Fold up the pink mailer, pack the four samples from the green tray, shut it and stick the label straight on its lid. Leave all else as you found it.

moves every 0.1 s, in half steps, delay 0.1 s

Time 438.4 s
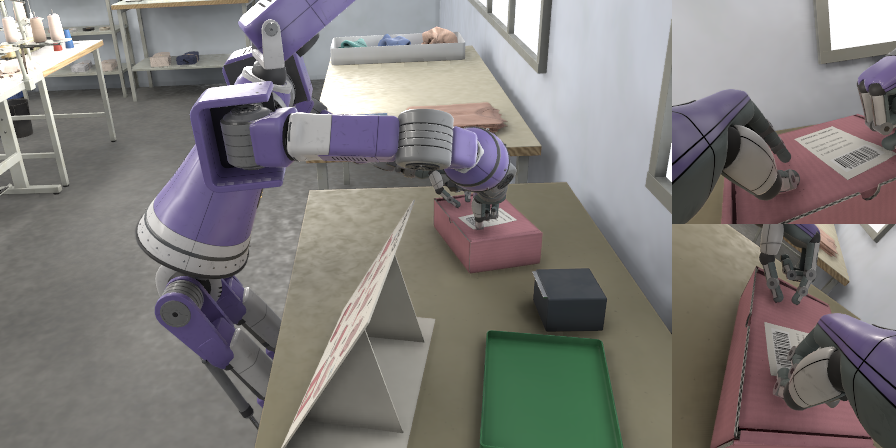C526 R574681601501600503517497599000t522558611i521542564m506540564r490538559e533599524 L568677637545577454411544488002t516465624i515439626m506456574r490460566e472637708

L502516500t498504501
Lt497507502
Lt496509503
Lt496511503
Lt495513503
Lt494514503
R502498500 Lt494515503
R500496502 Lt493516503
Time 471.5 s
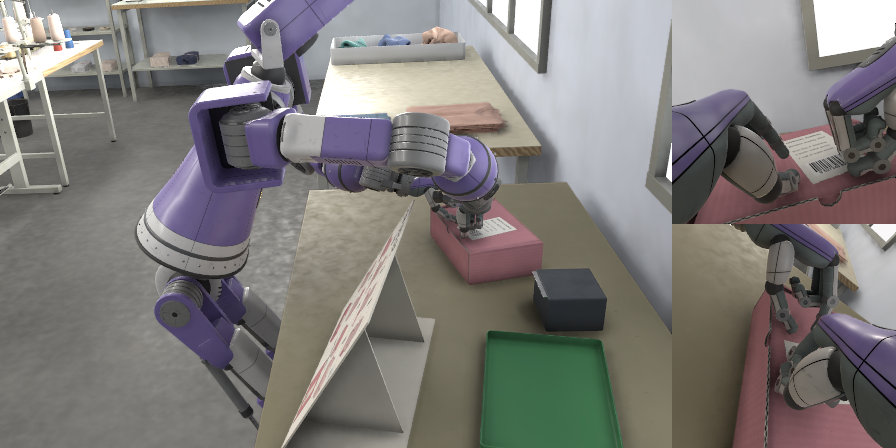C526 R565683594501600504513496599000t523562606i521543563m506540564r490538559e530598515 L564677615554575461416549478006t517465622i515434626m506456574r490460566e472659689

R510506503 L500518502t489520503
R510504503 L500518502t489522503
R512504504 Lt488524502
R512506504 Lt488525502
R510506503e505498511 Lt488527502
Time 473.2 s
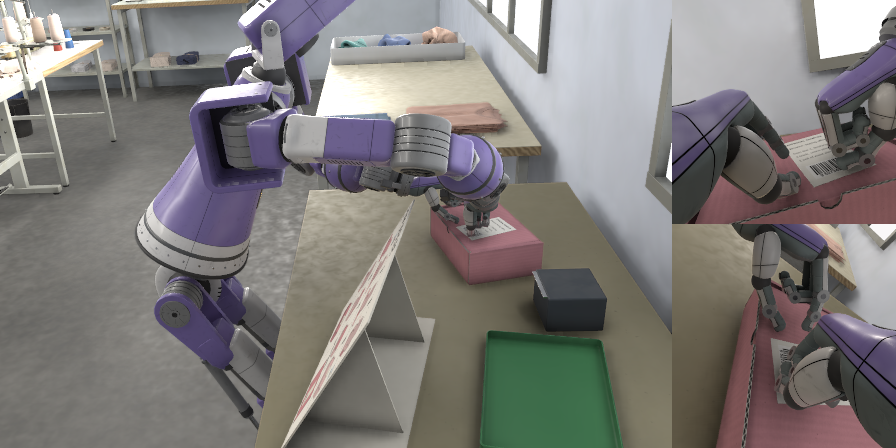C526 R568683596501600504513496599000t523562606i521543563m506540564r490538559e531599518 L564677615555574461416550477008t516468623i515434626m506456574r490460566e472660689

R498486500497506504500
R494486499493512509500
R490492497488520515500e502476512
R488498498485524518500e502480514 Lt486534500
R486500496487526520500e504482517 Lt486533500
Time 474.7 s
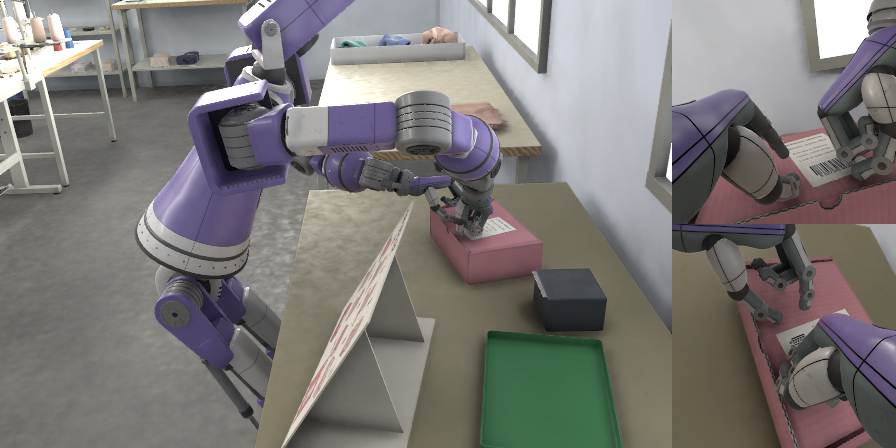C526 R560681593467593487549529583000t522562606i521543563m506540564r490538559e532592524 L564677615554574461416550477010t516470622i515434626m506456574r490460566e472660689

R504512501 Lt486531500
R506510503
R509510505
R511510506
R510510503
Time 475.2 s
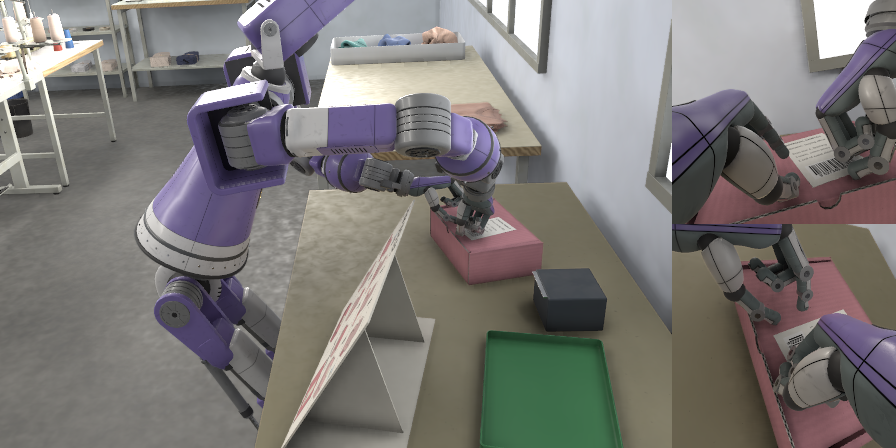C526 R562682593467594488549528583000t523562606i521542563m506540564r490538559e532593525 L564677615555574461416550477009t515469622i515434626m506456574r490460566e472660689

R510510503
R512510504
R513510506t499503499 Lt487531501
R513510506
R513510506
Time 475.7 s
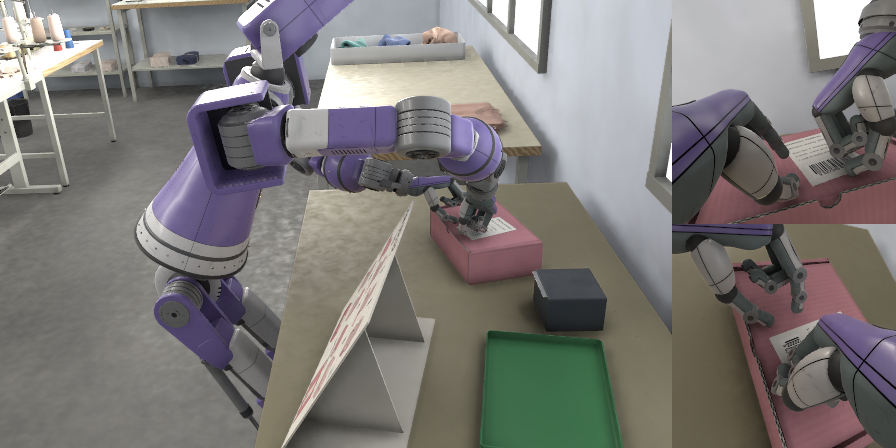C526 R563682594467594488548528583000t525559607i521542563m506540564r490538559e533594526 L564676615555574461416550477010t515470623i515434626m506456574r490460566e472660689

Lt488531500
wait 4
R508510503 Lt488532501
hold
R510508503
R510506503 Lt488532500
R512506504
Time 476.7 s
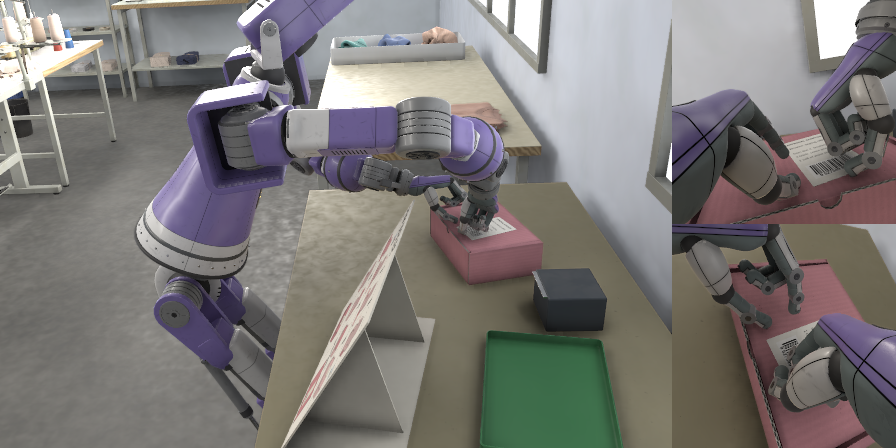C526 R564681595467594488548528583000t526557609i521542563m506540564r490538559e533595526 L564676615555574461416550477010t515470623i515434626m506456574r490460566e472660689

R514506504
R514508504
R516508504
Lt488533500
hold
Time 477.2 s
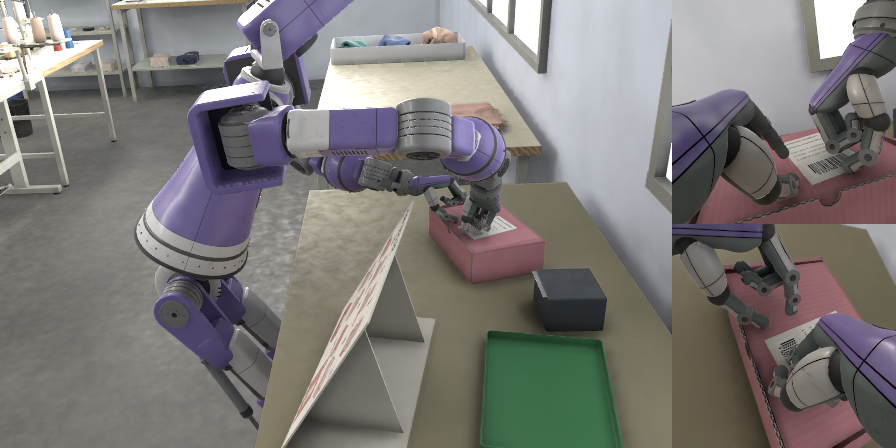C526 R565681595467594487548528583000t527557609i521542563m506540564r490538559e533595527 L564676616555574462416550477009t515469623i515434626m506456574r490460566e472660689

Lt489534500
Lt490534500
Lt490535500
hold
Lt490534501
Lt491533501
hold
Lt491534501
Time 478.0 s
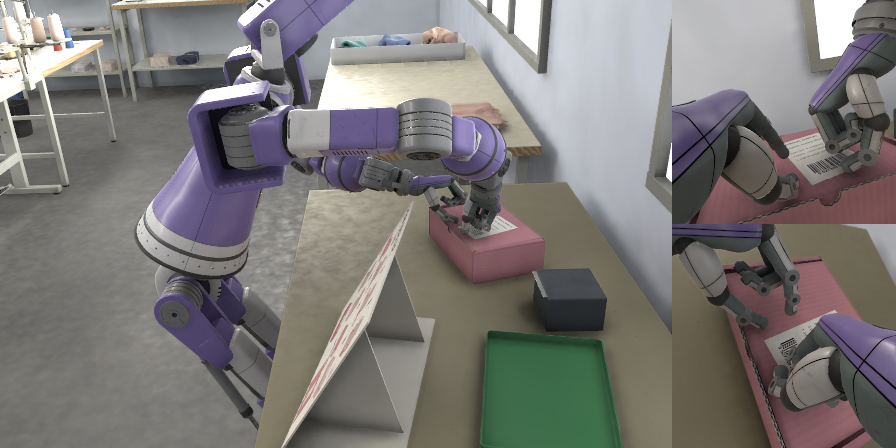C526 R565681595467594487548528583000t527557609i521542563m506540564r490538559e533595527 L564676616555574462416550477009t515469623i515434626m506456574r490460566e472660689

hold
R508506501
hold
R510504501
Lt491534500
hold
Lt492534500
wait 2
R508502501
hold
R510500501t497507496
R510498501
Rt498507496
R508496501
R508494501t499506495
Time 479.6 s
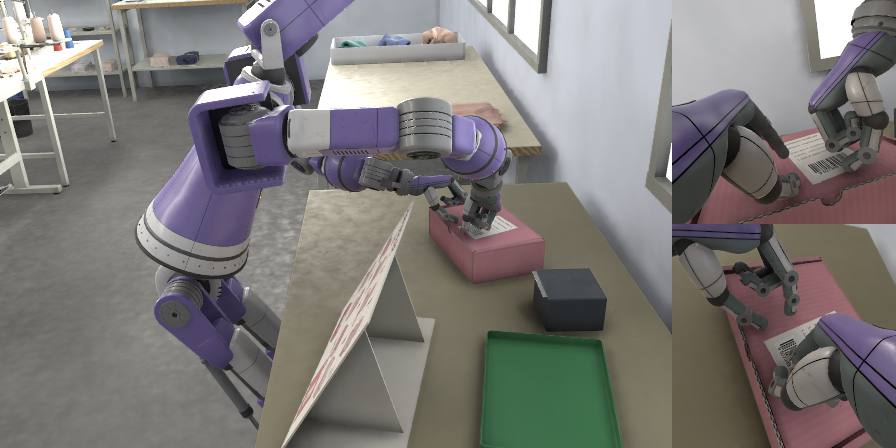C526 R565681595467593487548529583000t526557610i521542563m506540564r490538559e533595527 L564676616555574462416550477009t516469623i515434626m506456574r490460566e472659689

R508494501t499506495
R504496501
R502496500t500502499
R502496500 Lt492534500
R502496498
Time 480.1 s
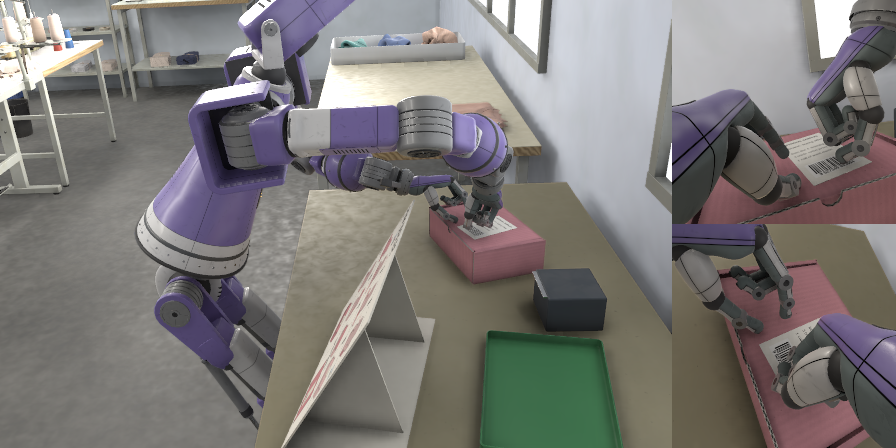C526 R566679596467594487548528583000t525561607i521542563m506540564r490538559e533594527 L564676616554575462416550477010t516470623i515434626m506456574r490460566e472659689

R502496498
Lt491534501
R500500500 Lt491533501
hold
hold
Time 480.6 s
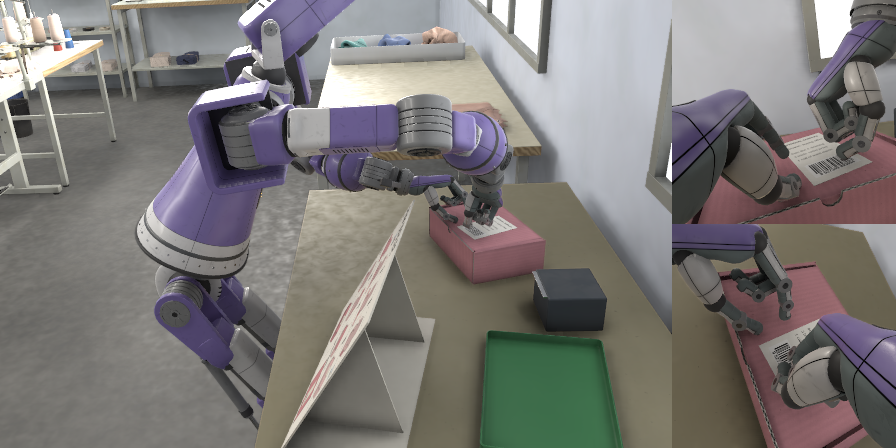C526 R566678595467594487548528583000t525561607i521542563m506540564r490538559e533594527 L564676616554575462416550477011t516470623i515434626m506456574r490460566e472659689

R502502500 Lt491533500
R502502500500502500500
R500502500501504494500
R496502497502508486500
R491502493501514478500e492460487
R487504492501518474500e491450495
R487504494504518472500e491444507
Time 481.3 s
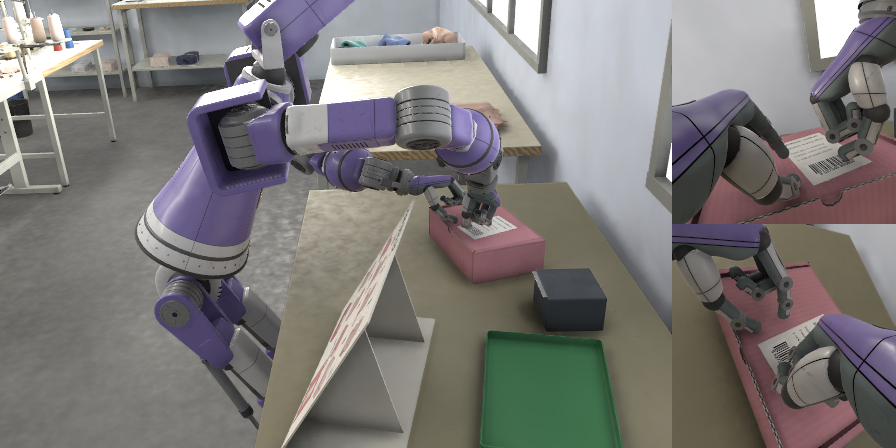C526 R565679595475596489556523580000t525561607i521542563m506540564r490538559e532589525 L564676616554575462416550477011t516471623i515434626m506456574r490460566e472659689

R485504494503516476500e494468499 Lt491532501
R488504496502512482500e496498485 Le497508496
R496506497504508488500e497518475
R502508500503506494500
R502514500e502530486
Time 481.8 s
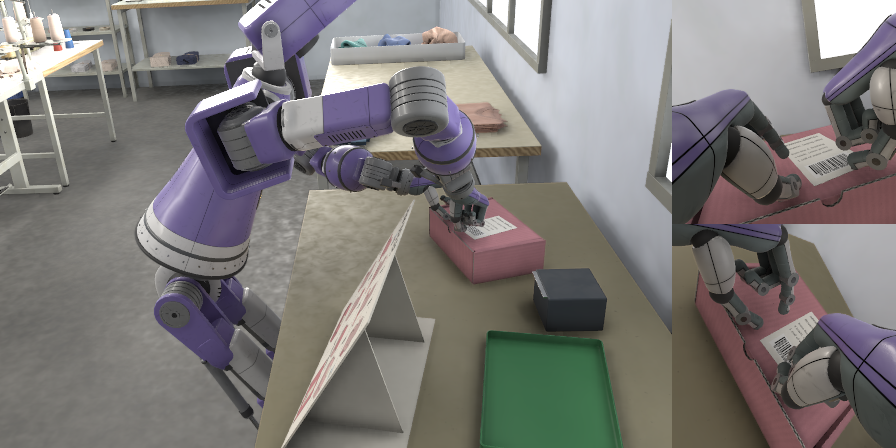C526 R563680594493600494569509572000t525561607i521542563m506540564r490538559e530583523 L564676616555575462416550477011t516471623i515434626m506456574r490460566e473659689

R500518500e502532486 Lt491531500
R502514500e501526490
R506508501e501520494
R506506501e501514496
R508506503498500500500e501516496
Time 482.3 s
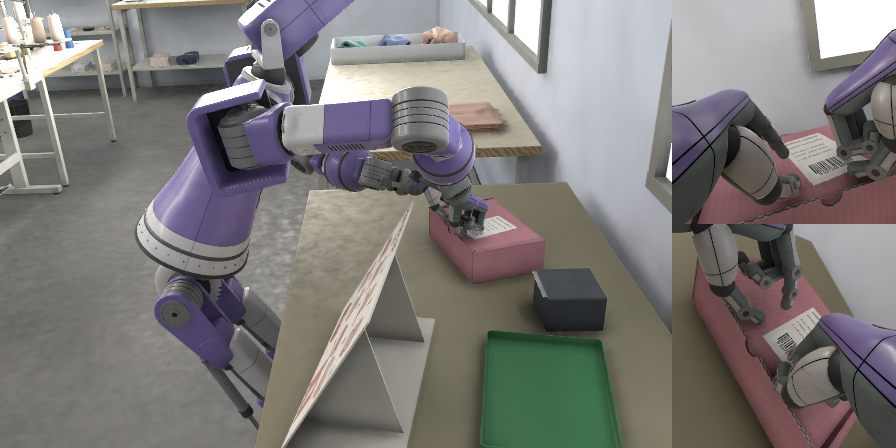C526 R563682594494600495570508571000t525561607i521542563m506540564r490538559e531590520 L564676616554575462416550477010t516470623i515434626m506456574r490460566e472659689

R510506503e502516500
R512506504e502516500
R513506506500500500500e502516500 Lt491533501
R513506506e502512502
R513508506 Lt491534501
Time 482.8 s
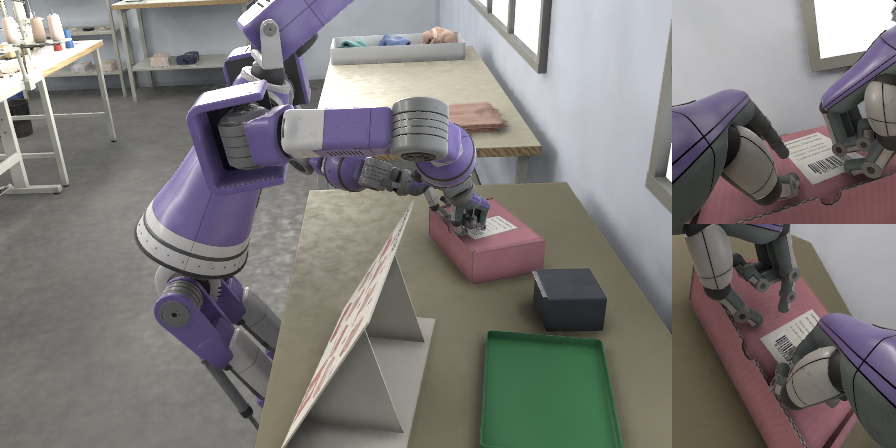C526 R564682595495600495569507572000t526559607i521542563m506540564r490538559e531593519 L564676616555575462416550477009t515469623i515434626m506456574r490460566e472659689

R515508506 Lt491535501
R515510506 Lt491535500
R515510506
Lt492536500
R508508503
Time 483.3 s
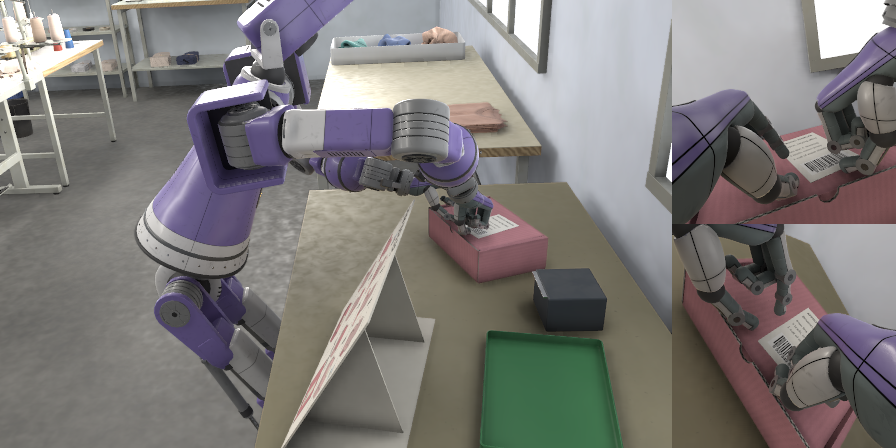C526 R566682596495600495569507572000t526558608i521542563m506540564r490538559e531593520 L564676616555574462416550477009t514469623i515434626m506456574r490460566e472659689

Lt493536501
hold
Lt494536501
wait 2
R506508503 Lt495536501
hold
R506506503
R506504503
Lt496535501
R508504503
R510504503
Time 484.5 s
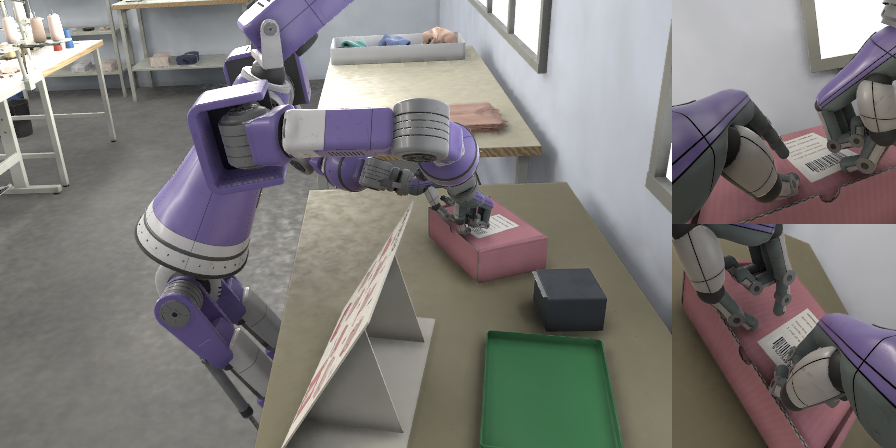C526 R566682596495600495569507572000t526558609i521542563m506540564r490538559e531593520 L564676616555574462416550477009t515469623i515434626m506456574r490460566e472659689

R512504504
R512506504 Lt496534501
R514506504
R513506506t499507496
R514508504
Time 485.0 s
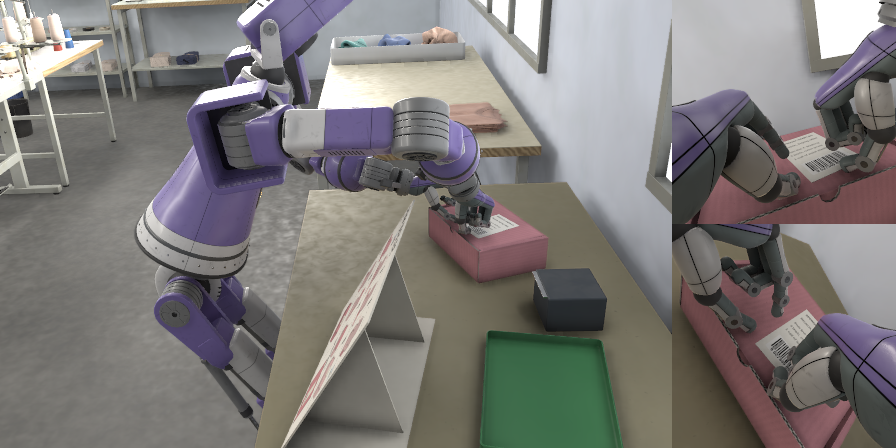C526 R567681596495600495569507572000t527555610i521542563m506540564r490538559e531593520 L564676616555575462416550478009t515468623i515434626m506456574r490460566e472659689

R512508504 Lt496533501
hold
hold
hold
R504506503
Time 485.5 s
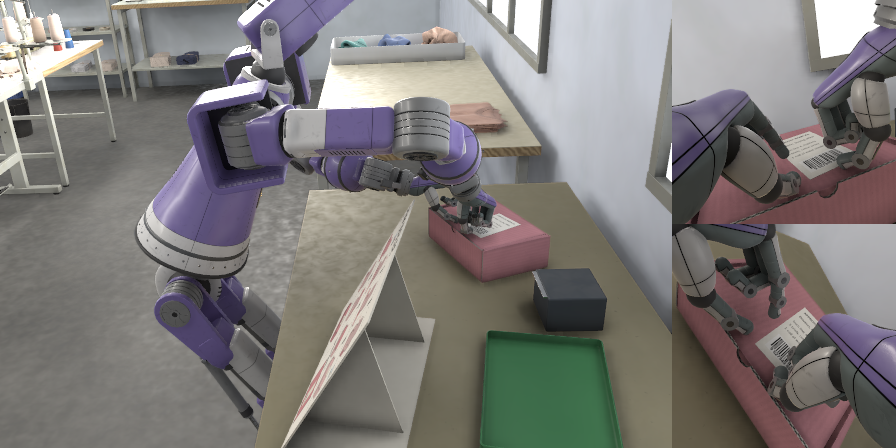C526 R568682596495600495569507572000t527556610i521542563m506540564r490538559e531593521 L564677616555575462416550478008t517468623i515434626m506456574r490460566e472659689

R502504500
R500504498
R499500496 Lt494534501
R497496496
R497492494
